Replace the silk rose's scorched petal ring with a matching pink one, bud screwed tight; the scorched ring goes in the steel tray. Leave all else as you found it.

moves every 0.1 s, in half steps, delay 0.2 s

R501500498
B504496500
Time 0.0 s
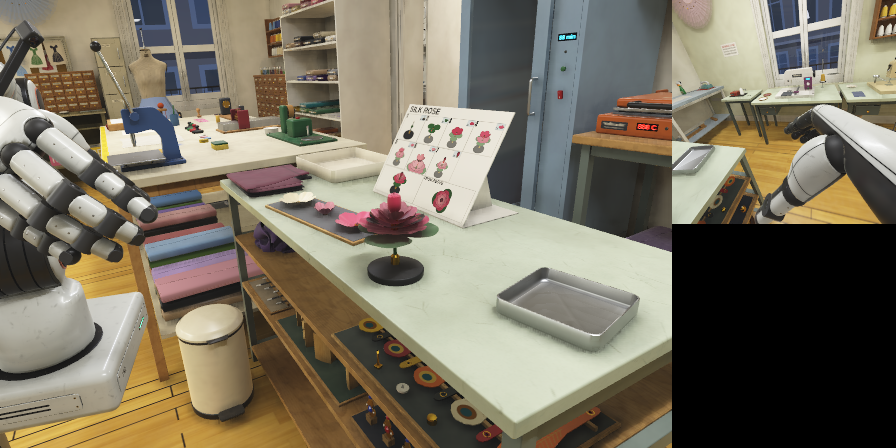C520 R438531369568571520540487409136t521485675i530648677m506649678r482650673l460647646e335507476

B513487500
R505502497 B524476499
B531469499
B533467500
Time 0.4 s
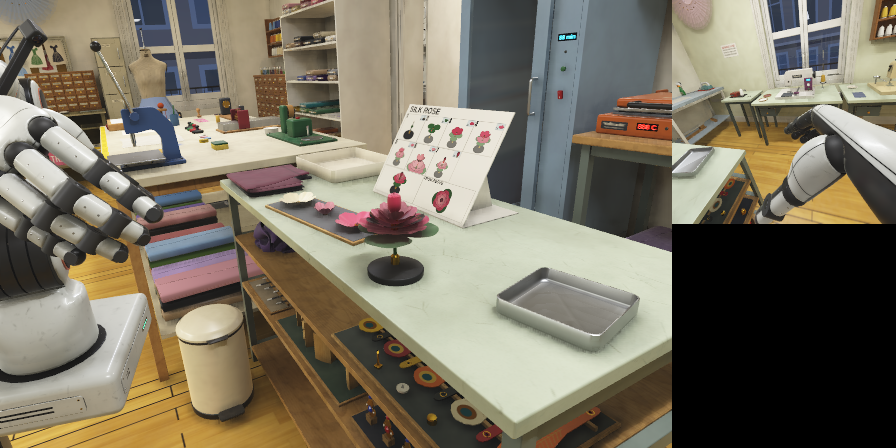C520 R442530366568571519540486409136t521485675i530648677m506649678r482650673l460647646e338507475

B528471500
B518482499
hold
hold
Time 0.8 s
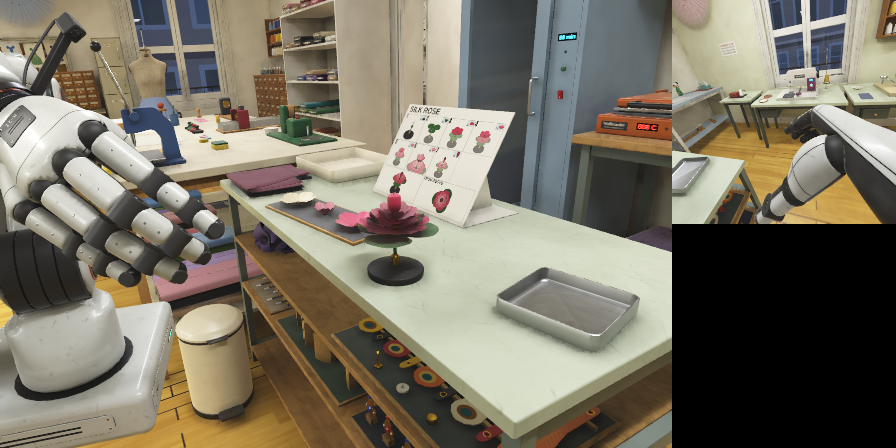C520 R460531355568571520540487409136t521485675i530648677m506649678r482650673l460647646e356507463

hold
hold
hold
hold
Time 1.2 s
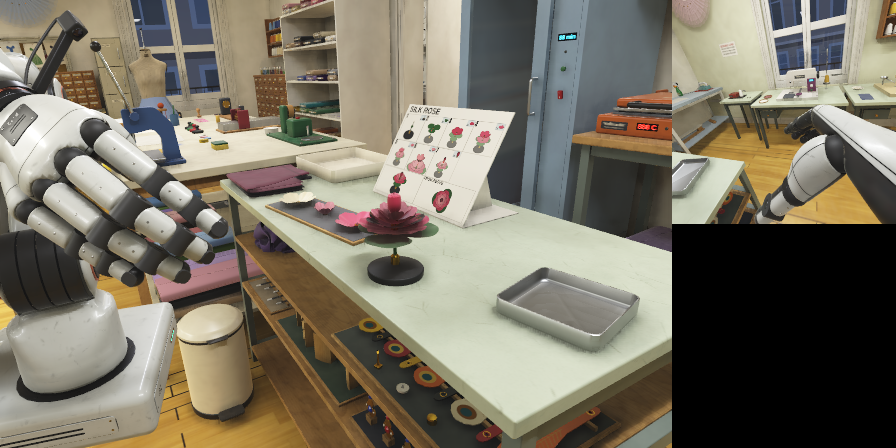C520 R459531355568571519540486409136t521485675i530648677m506649678r482650673l460647646e356507463

Ri498500500m500486500r500495501
Ri495500500m500451489r500467498l502482507
Ri493500499m502423457r502420471l506440504
Ri494500499m503435436r503418436l510413471
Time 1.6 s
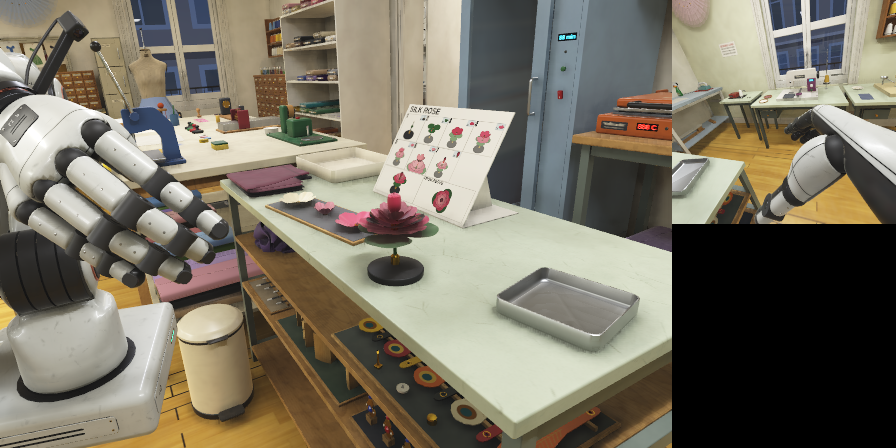C520 R459531355568571519540487409132t521485675i528648677m506627676r482638674l461642648e356507463

Rm503468449r502452429l507434435
Rr501488454l503473441
Rm500498490r501500484l500499473
Rm501499493r501501496l501500495
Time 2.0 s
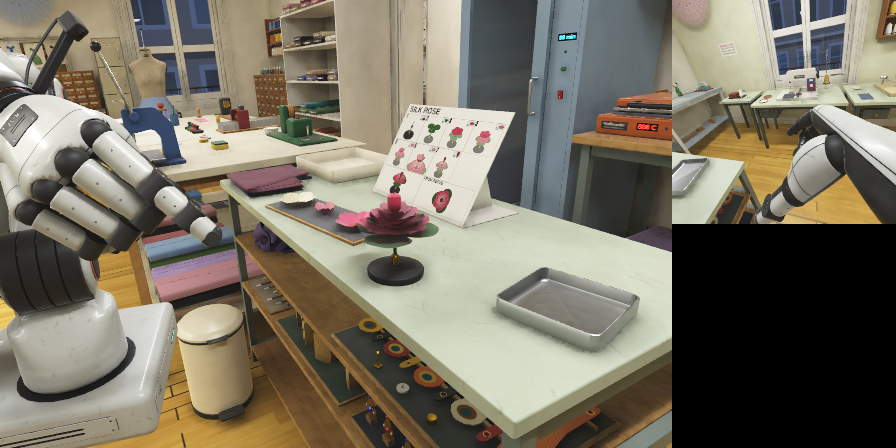C520 R459531355568571519540487409100t521484675i522648676m508562612r485557599l469553594e356507463

Rr501500498l501500497
hold
Rr500500499
Rl501501498
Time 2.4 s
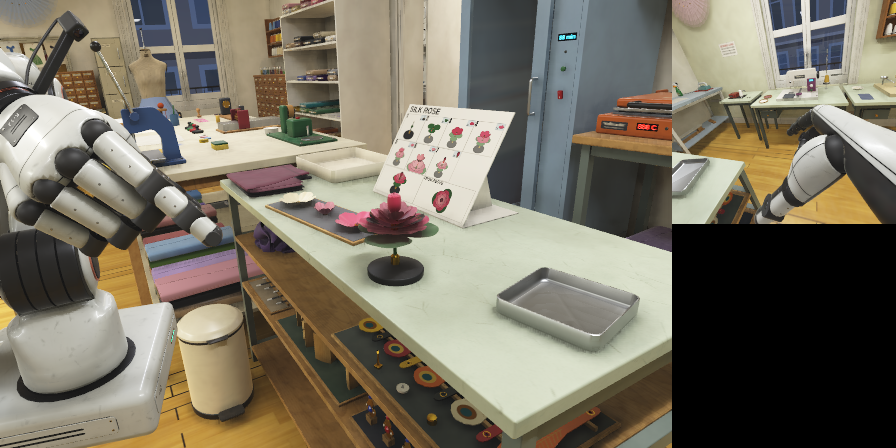C520 R459531355568571519540487409099t521484675i522648676m509561605r486557594l470554586e356507463

hold
Rl500501499
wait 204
Ri500494502
R506502496506498502500t500505501
R511502493511494506500t500507502i500493502
R518498489518490510500t500508501i500493500
R523492487525486513500t500509500i500492500
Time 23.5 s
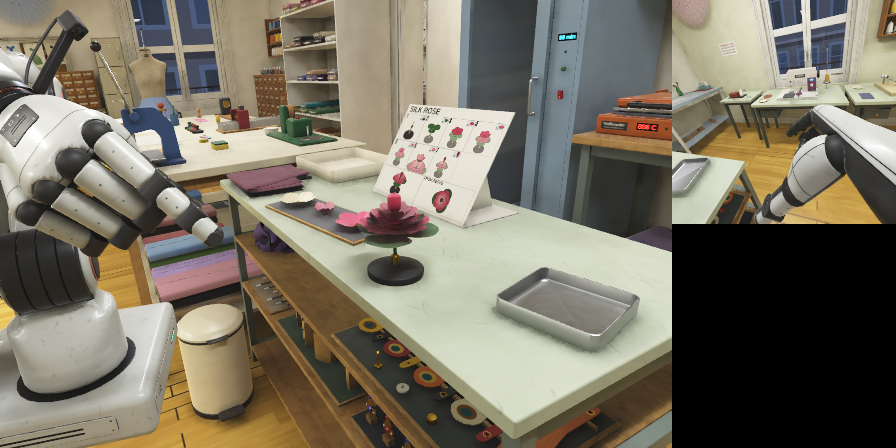C520 R459531355567571521541488409096t521486676i522644678m509561605r486557594l470555585e357506462

R523486482529484516500t500511500i500491500
R519478479530484518500t500511500
R513474475530486518500t500511500i500495500
R507472471531490521500t500511500i500494500
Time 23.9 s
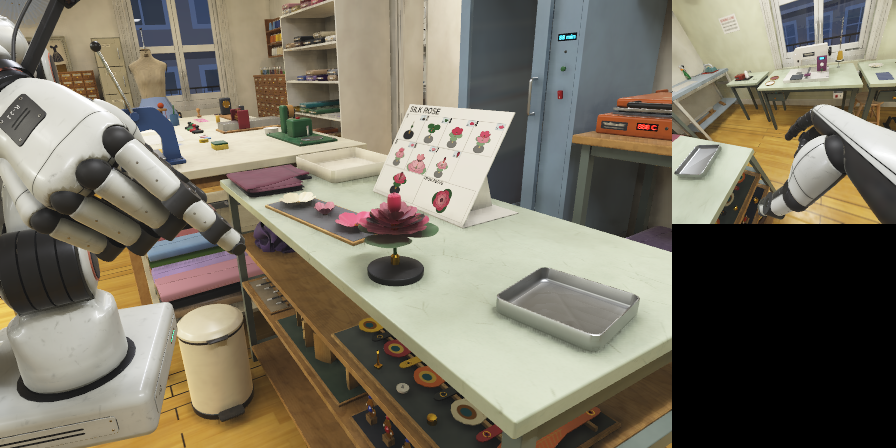C520 R463529353556572542550511414075t522500677i522632678m509561605r486557594l470555585e365487444

R504474468530494525500t500510500i500489500
R504476468527496526500t500502500i500496500l500500499
R511480478527494528500t500514500i500485500m500500497r500500497l501501497
R521484494525492527500t500502500i500497500m499500500r499500500l501500500
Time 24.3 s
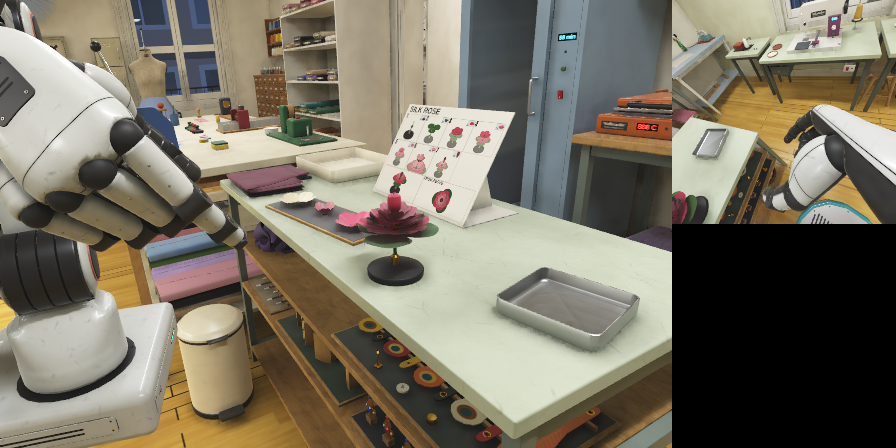C520 R464523348541568561551539423057t522513677i522622678m509561605r486557594l470555585e374477424

R535488509522492530500t500506500i500494500r500500501
R544490521519492532500t500503500i500495500m500500502
R551496529515490532500t500510500i500490500
R555500537512492535500t500508499i500492499m500500499r500500498l500500499
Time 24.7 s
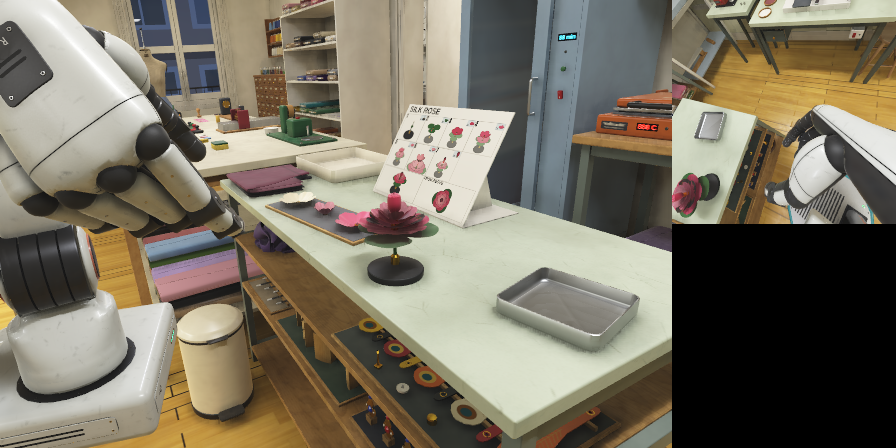C520 R469520348523564574542562434048t522519677i522615678m508561605r486557594l470555585e381473406

R562504548507494538500t501520497i502480497m500500496r500500496l500500496
R567508553503496537500t500501500i500496500m500501500r500500501l500501500
R568512562497498535500t499498500m500500502r500500502l500500501
R572516570493500535500t499495501l500500502
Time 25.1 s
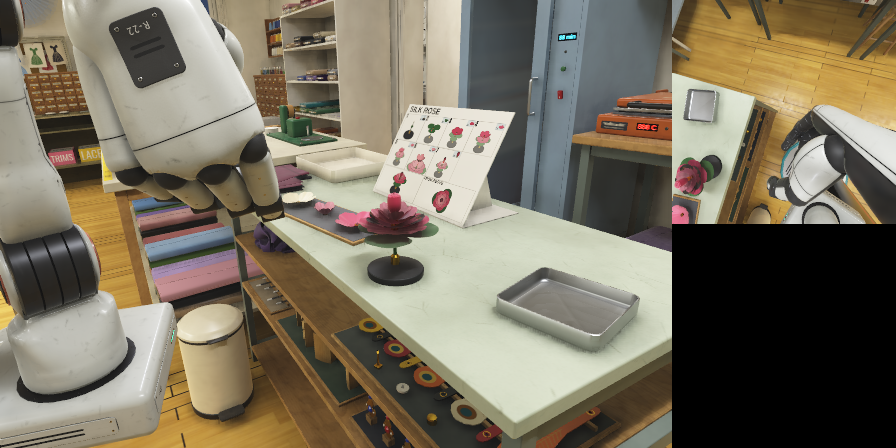C520 R480520357502562578525576440023t522535675i523597677m509561603r486557591l470555582e392473394

R569520577487502534500i499501500m500500501
R569524584482504530500
R565526591479504525500
R558528593476504522500
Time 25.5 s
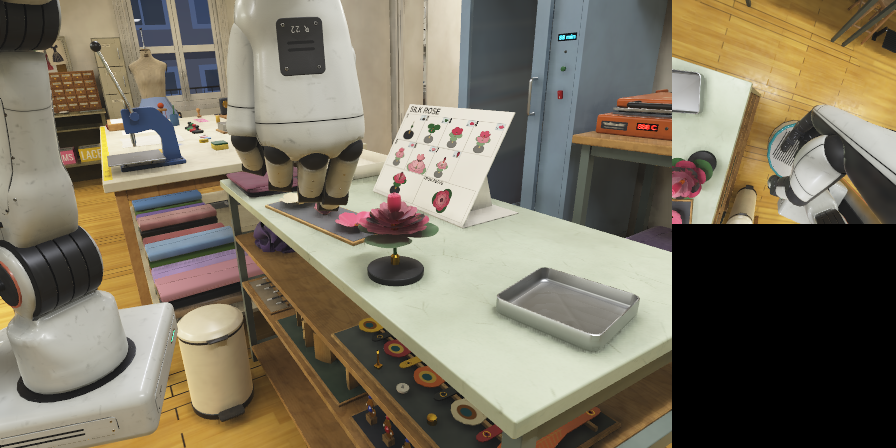C520 R495524372486567573504574433030t521531676i522602678m509562606r486557594l469556584e408476391

R554528593474506517500
R550528598470506513500
R544528603468506508500
R537528605466506501500
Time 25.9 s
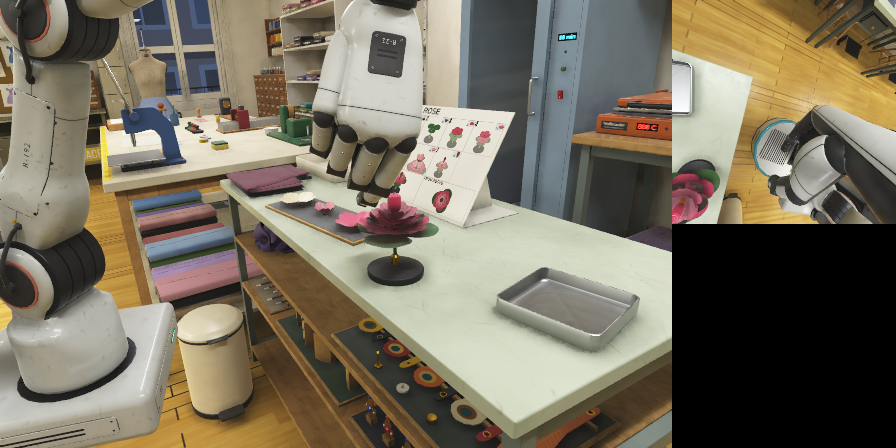C520 R508531392478578559490558419030t521531676i522602678m509562605r486557594l469556584e422481396

R532526607465504497500
R526524605466504495500
R520524606467504491500
R516522606469502486500
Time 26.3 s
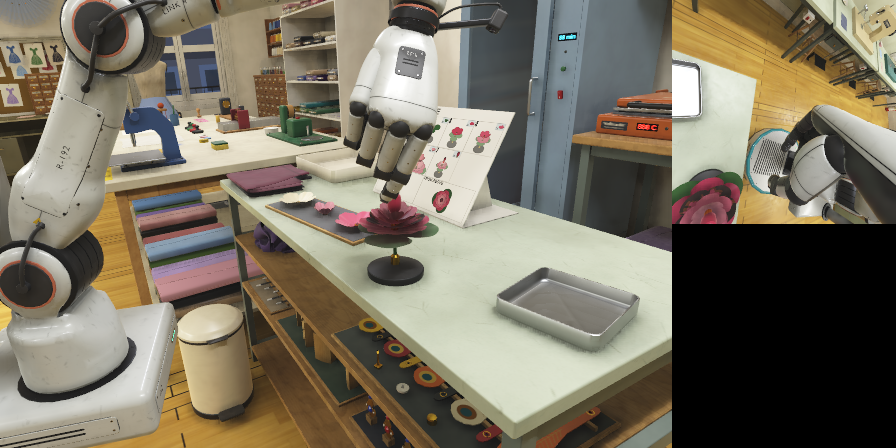C520 R516538414479591536485533407030t521531676i522602678m509562605r486557594l469556584e430486409

R509516608470502482500
R505514601473500481500
R502510578480500485500
R498506556485500487500
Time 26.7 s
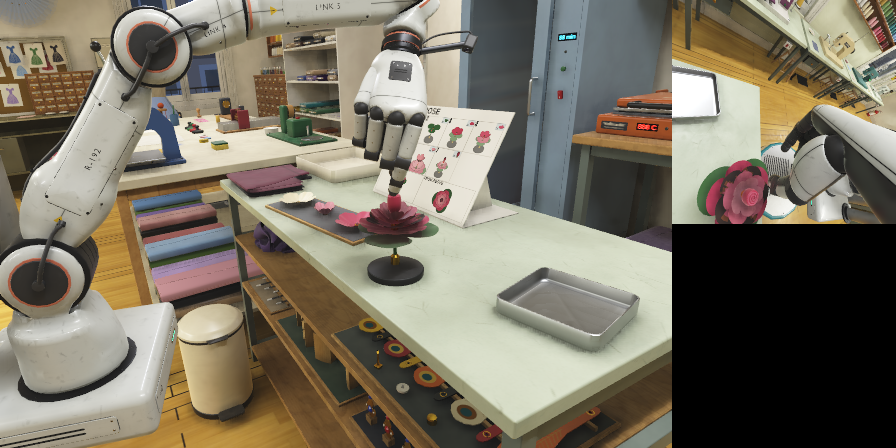C520 R520543437490599512485510402030t521531676i522602678m509562605r486557594l469556584e433490423

R497502535492498491500
R497500522496498494500
R499500510499500496500
hold
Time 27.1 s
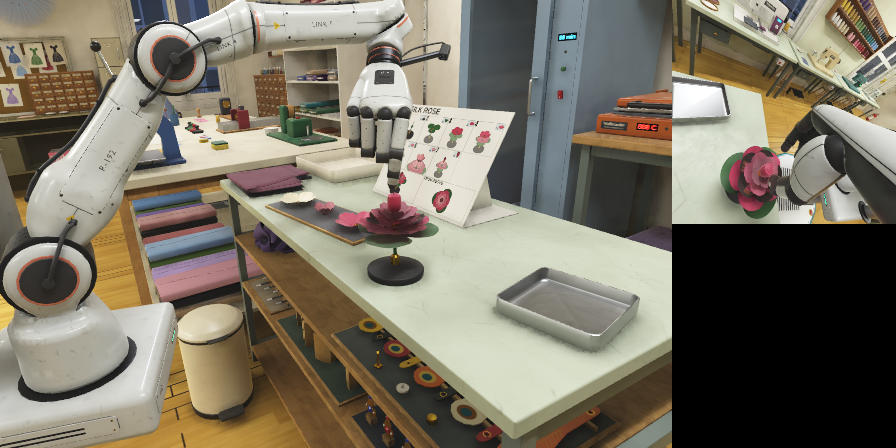C520 R521545449499600500486500401030t521531676i522602678m509562605r486557594l469556584e433492429

hold
hold
hold
hold
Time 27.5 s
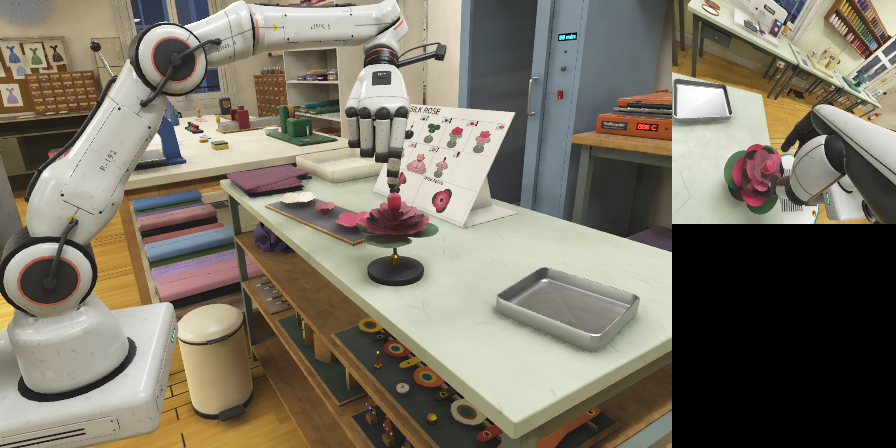C520 R521545450500600500486500401030t521531676i522602678m509562605r486557594l469556584e433492429

hold
R497496495
hold
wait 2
R499508496500506500500t500503500i500498500
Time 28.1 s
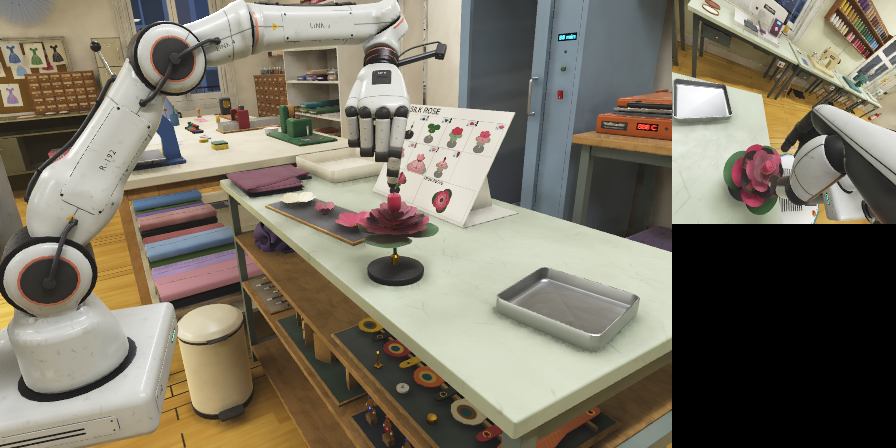C520 R521544449500600500486500401030t521531676i522602678m509562605r486557594l469556584e432492429

R500518494500512500500t500505500i500496500
R501526492500516500500i500496500
R501528492500518500500t500501500i500499500
R500530494499514502500t500504499i500495499m500500498r500500498l501500499
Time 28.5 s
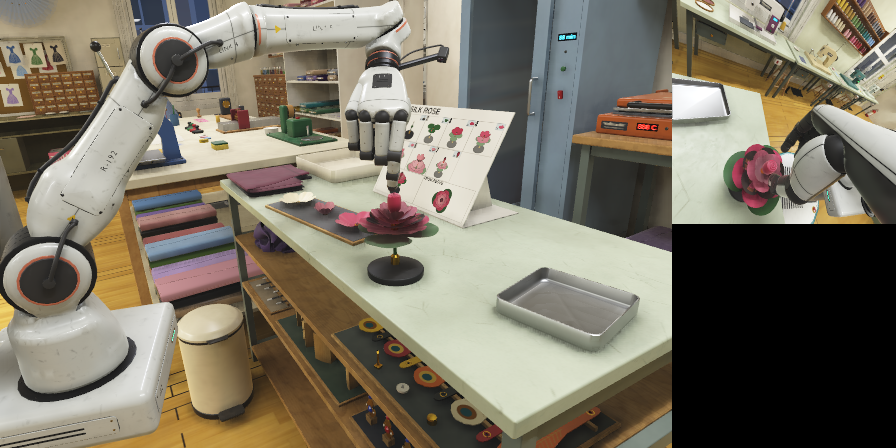C520 R521547449500600500480500402025t521534676i522600678m509562605r486557594l469556584e434494429

R499526497t500503500i499496500m500501500r499500500l501500500
R499518497m500500501
R499510497t500502501i500497501r500500501l500500501
Rt500503500i500495500
